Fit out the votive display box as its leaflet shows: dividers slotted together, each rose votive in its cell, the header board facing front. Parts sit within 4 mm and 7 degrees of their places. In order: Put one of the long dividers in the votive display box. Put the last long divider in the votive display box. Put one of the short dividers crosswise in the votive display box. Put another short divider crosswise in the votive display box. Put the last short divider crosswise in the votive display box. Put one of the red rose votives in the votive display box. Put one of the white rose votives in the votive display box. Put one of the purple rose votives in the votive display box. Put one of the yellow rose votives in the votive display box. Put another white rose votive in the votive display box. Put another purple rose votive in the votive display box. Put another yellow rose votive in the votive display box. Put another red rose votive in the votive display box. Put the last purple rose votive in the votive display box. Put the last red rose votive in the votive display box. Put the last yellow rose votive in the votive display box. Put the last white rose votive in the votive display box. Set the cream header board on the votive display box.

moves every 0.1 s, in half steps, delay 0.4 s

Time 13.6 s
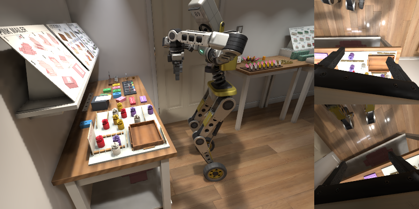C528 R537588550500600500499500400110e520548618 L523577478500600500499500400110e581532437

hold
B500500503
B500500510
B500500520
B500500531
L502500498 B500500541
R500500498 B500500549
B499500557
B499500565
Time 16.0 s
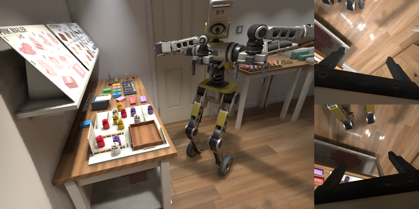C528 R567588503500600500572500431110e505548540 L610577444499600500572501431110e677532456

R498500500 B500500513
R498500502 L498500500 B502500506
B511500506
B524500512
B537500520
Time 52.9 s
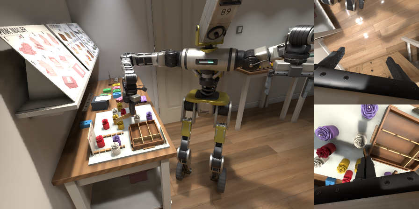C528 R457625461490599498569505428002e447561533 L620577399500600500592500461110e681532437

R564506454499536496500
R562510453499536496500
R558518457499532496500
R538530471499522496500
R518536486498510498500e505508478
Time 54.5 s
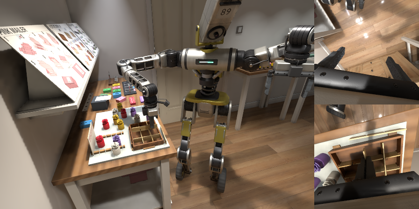C528 R484635440497600499524500403002e448564499 L620577399500600500592500461110e681532437

R500508500
hold
hold
hold
R498510500
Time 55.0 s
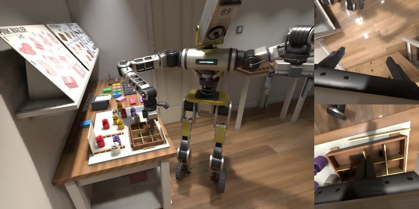C528 R484639440499600500523500403002e448566499 L620577399500600500592500461110e681532437

R498522500500500498500
R500522500
R500512500
R500506500
hold
hold
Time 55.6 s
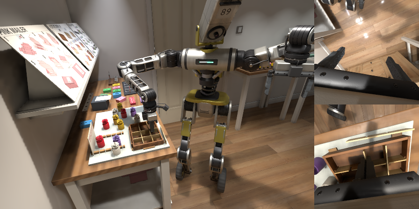C528 R484642440500600500523500403002e448567499 L620577399500600500592500461110e681532437

hold
R500502502500500502518
hold
R500502500500500500500
hold
R500490500
R500468500
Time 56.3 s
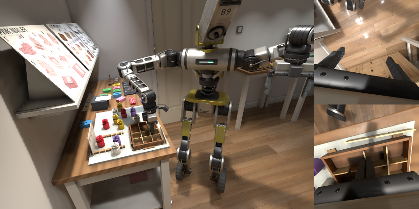C528 R484642440500600500523500403004e448568499 L620577399500600500592500461110e681532437

R502456502500494500500
R506462503500482500500
R507476505500470500492
R509490505500464500500
R511500505500464500500
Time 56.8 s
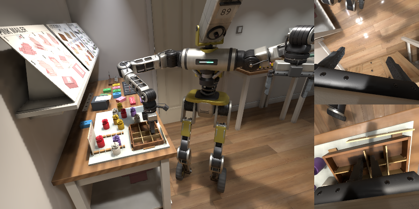C528 R484640440500600500523500403020e448567499 L620577399500600500592500461110e681532437

R511504505500464500500
R511502507500464500500e500496498
R511502507500464500500e501490496
R511502507500464500500e500496498
R511502505500462500500e500500498
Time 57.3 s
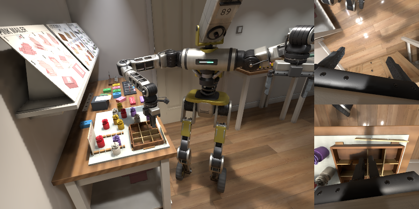C528 R486634441500600500547500412012e447565500 L620577399500600500592500461110e681532437

R509502505500462500500
R509502505500464500500
R511504507500464500500
R511502507500464500500
R511502507500464500500
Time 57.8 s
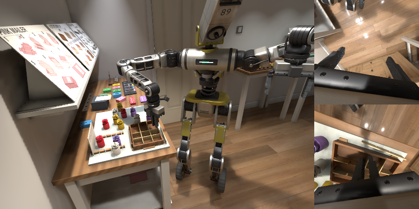C528 R489635443500600500574500432012e447564500 L620577399500600500592500461110e681532437

R511502507500464500500
R511502505500464500500
R509502505500464500500
R509502507500464500500
R511502507500464500500e501494496
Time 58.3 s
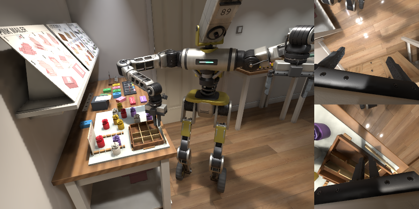C528 R492636445500600500592500461012e448564499 L620577399500600500592500461110e681532437

R511502505500464500500
R509502505502466500500
R507502505502470500500
R507502505500476500500
R506502503500484500500
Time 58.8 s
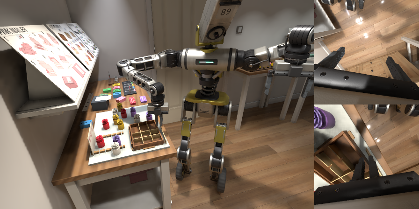C528 R495636447500600499600500493012e448564499 L620577399500600500592500461110e681532437

hold
hold
R498514500500500500500
R498528500
R500534500
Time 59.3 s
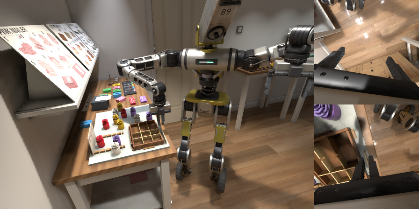C528 R497637448500600500598500518012e448564498 L620577399500600500592500461110e681532437

R502530500
R500518500
hold
hold
R500500500500500500488
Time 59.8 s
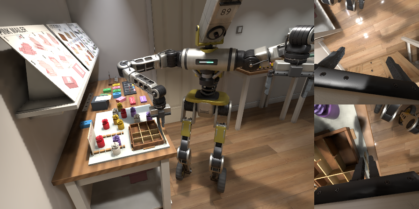C528 R497641448500600500598500519012e448566497 L620577399500600500592500461110e681532437

hold
hold
hold
hold
hold
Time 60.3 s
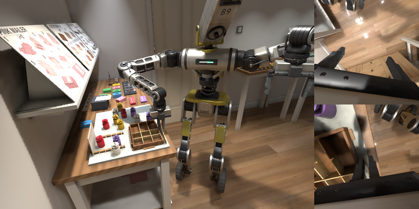C528 R497644448500600500598500519004e449567497 L620577399500600500592500461110e681532437

R500476500
R500452500
R498440500500506500500
R496444501500516500500e495470511
R492466503500526500500
R489488505500534502500
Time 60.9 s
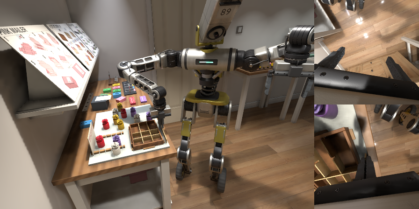C528 R497640448500600500598500519002e448567497 L620577399500600500592500461110e681532437

R489500505500538502500
R489500505500538500500
R489500505500538500500
R489500505500540500500
R489500505498538502500
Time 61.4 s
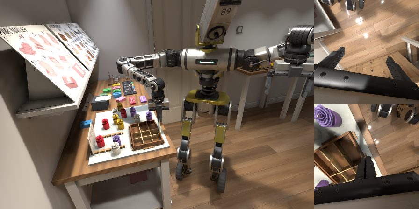C528 R495631448499600500600501498002e447562500 L620577399500600500592500461110e681532437

R489500505498538502500
R489500505500538500500
R489500505500538500500
R489500505500538502500
R489500505498538502500
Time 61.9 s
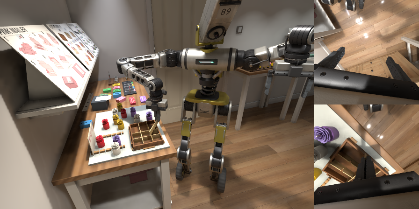C528 R492631450498600499593501463002e447562503 L620577399500600500592500461110e681532437

R489500505498538500500e499492510
R489498505498538500500e498494512
R489498505500538500500e499500510
R491500505500538500500e499504510
R489500505498538502500e498502512
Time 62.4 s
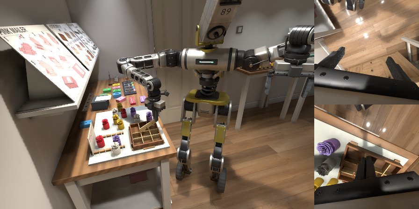C528 R490631451498600499574501433002e446563506 L620577399500600500592500461110e681532437

R489500505498538502500e498500512
R489500505498538500500e498496512
R490502503500534500500e499500508
R494512503500524500500e499504504
R496520501500514500500
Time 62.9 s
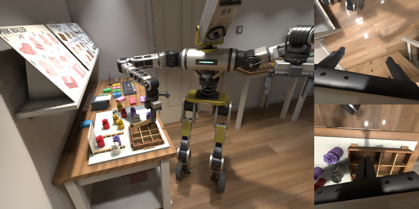C528 R487631452497600499546500411002e446563509 L620577399500600500592500461110e681532437

R498516502
R500506500500502500500
hold
hold
R500510498500502500500
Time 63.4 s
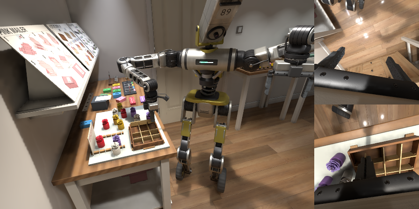C528 R485634453497600499525500403002e446563511 L620577399500600500592500461110e681532437

R502520498
R502518498498502502500
R502512500
R502510500501500496500
R500510500503500494500
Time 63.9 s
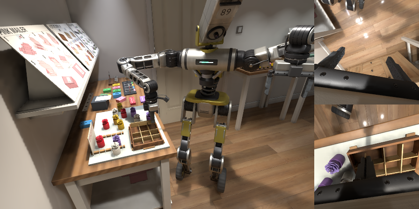C528 R485635453497600499523500403002e446564510 L620577399500600500592500461110e681532437

R500506500501500496500
hold
hold
R500512500500500498500
R500522500
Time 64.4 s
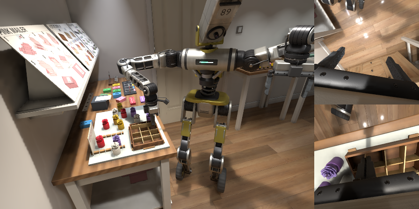C528 R485639453498600499523500403002e446565510 L620577399500600500592500461110e681532437

R500520502
R500512500
hold
hold
hold
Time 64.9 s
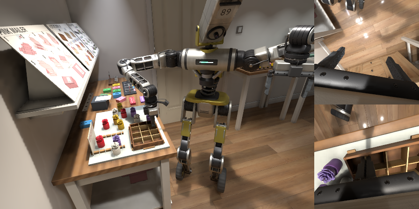C528 R485642453500600499523499403002e446566510 L620577399500600500592500461110e681532437

R500500500500500500518
hold
hold
hold
R500488500
R496464498
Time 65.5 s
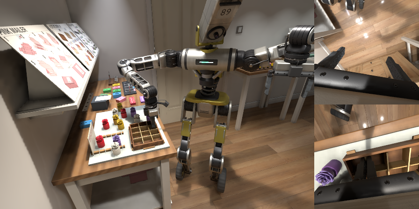C528 R485642453500600499523499403019e446567510 L620577399500600500592500461110e681532437

R481446490499500504534
R454440480499500508500
R428450467498500512500
R409470458496500516500
R399486453496500518500
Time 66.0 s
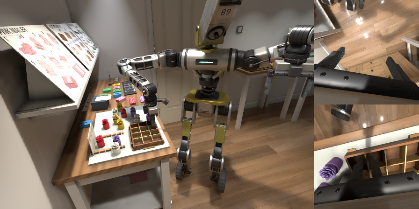C528 R485638452499600499523499403023e446566510 L620577399500600500592500461110e681532437

R395492450495500520500e500488484
R395492450495500520500
R395492450495500520500
R395492450495500520500
R395492450495498520500
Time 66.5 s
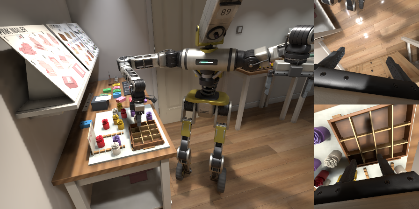C528 R463628442487599496523500403054e446562512 L620577399500600500592500461110e681532437

R397494451495500520500
R401494453495500520500
R418500459496500516500
R445512473497498512500
R470518484
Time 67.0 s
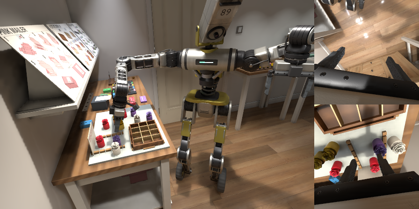C528 R435626429470595493523500403054e446561505 L620577399500600500592500461110e681532437

R489512495498500504500
hold
hold
hold
R496512498e501498492
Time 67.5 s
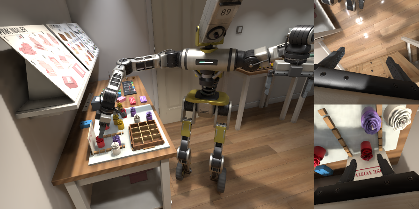C528 R419628422461591491524500403054e448563498 L620577399500600500592500461110e681532437

R490526497
R486534496
R484538498
R484534496
R488526497
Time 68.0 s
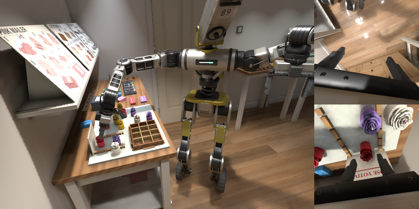C528 R419630422460591490523500403054e448563497 L620577399500600500592500461110e681533437

R494514497
hold
hold
R500498500500500500480
R500500500
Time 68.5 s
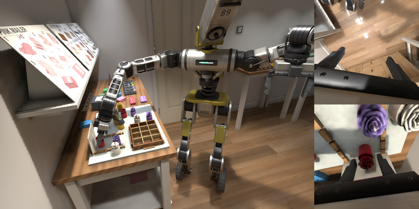C528 R415638421460591490523500403054e449566494 L620577399500600500592500461110e681533437

hold
hold
hold
hold
R500478500
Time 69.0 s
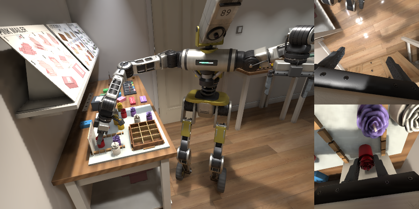C528 R415638421460591490523500403036e449566494 L620577399500600500592500461110e681533437

R500452500
R502432500
R508428499
R522430499e495470507
R539438497e499468508
R567460494
R592484492
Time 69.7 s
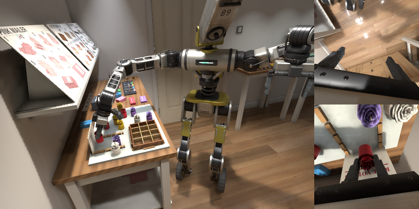C528 R415628421460591490523500403036e448564496 L620577399500600500592500461110e681533437

R604500489
R606508489
R606514491e510502471
R608516492e512498465
R602520493e515504460
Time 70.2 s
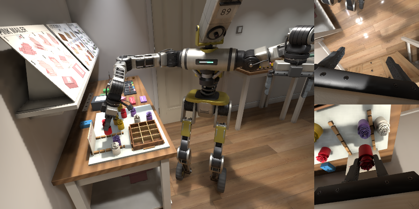C528 R432617419460591490524500403036e448558497 L620577399500600500592500461110e681532437

R592526494e517510460
R561536496e514512470
R529540498
R508526499
hold
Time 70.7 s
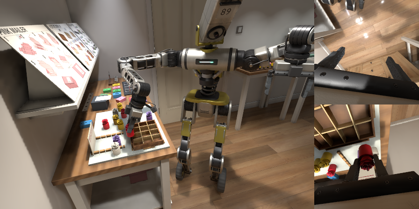C528 R459621417460591490523500403036e451559488 L620577399500600500592500461110e681532437

hold
hold
hold
R498516500500500498500
R498534500
R498542500
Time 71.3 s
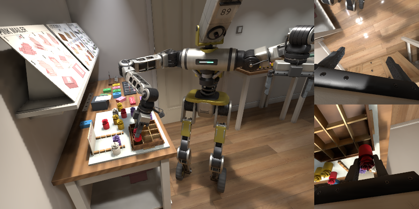C528 R466627417460591490523500403036e453561483 L620577399500600500592500461110e681532437

R500536500
R500526500
R500516500
hold
hold
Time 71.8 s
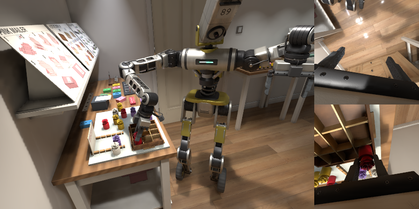C528 R465634416461592490523500403036e454564483 L620577399500600500592500461110e681532437

hold
R500500500502500500511
hold
hold
hold
R500488500
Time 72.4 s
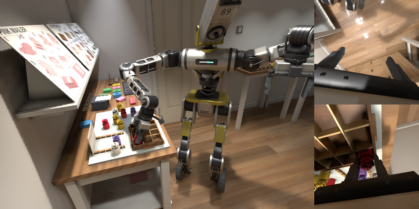C528 R465637416461591490523500403036e454566483 L620577399500600500592500461110e681532437

R500464500
R497440506498500500500
R492424517498504498500e485464526
R477438539497510494507e480470550
R459468567496518487500e469484583
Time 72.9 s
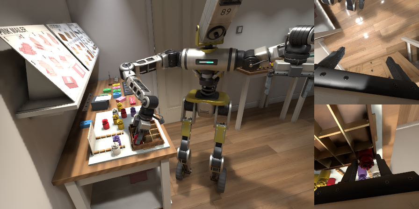C528 R465636416461592491523501403047e454566482 L620577399500600500592500461110e681532437

R446496590496524483500
R443506596496526483500
R445510596496528483500
R445508596496528483500
R443508596496528483500
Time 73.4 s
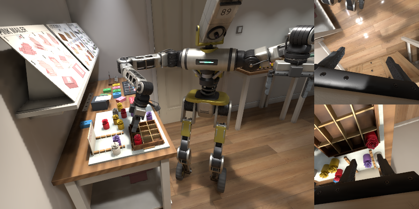C528 R461622425464593491517497401054e449559494 L620577398500600500592500461110e681532437

R443508596498526486500
R443508596500526486500
R445508596500528484500
R444508594500528484500
R443508596500528486500
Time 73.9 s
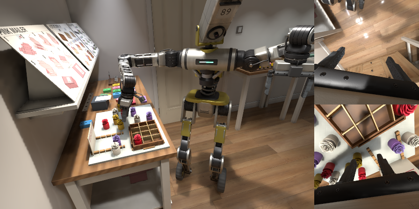C528 R446623450478597494491492401054e446560524 L620577399500600500592500461110e681532437

R446506594502528486500
R446506592502526486500e526502552
R454506579502522488500e521506539 Le500500500
R464506562503518490500
R479502538503512494500
